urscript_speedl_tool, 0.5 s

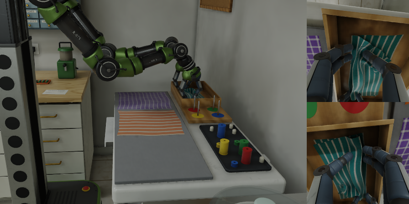R 188 465 1382, 0 100 0, -99 0 -12, 20, tips 0 -19 145, 12 18 146, -12 18 146. L 168 465 1553, -1 100 0, 99 1 12, 20, tips 0 19 146, 12 -18 147, -12 -18 147. Base. Camera 513, 1 34 94, 100 -2 0

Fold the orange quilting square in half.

speedl(in_tool([0.000, 0.000, -0.029, 0.00, 0.00, 0.00]), a=5) # right
rq_move(215) # right
set_thumb([0.000, 0.000, 0.000]) # right
set_index([0.000, 0.000, 0.000]) # right
set_middle([0.000, 0.000, 0.000]) # right
speedl(in_tool([-0.001, 0.000, -0.029, 0.00, 0.00, 0.00]), a=5) # left
rq_move(215) # left
set_thumb([0.000, 0.000, 0.000]) # left
set_index([0.000, 0.000, 0.000]) # left
set_middle([0.000, 0.000, 0.000]) # left
set_base([0.000, 0.000, 0.000])
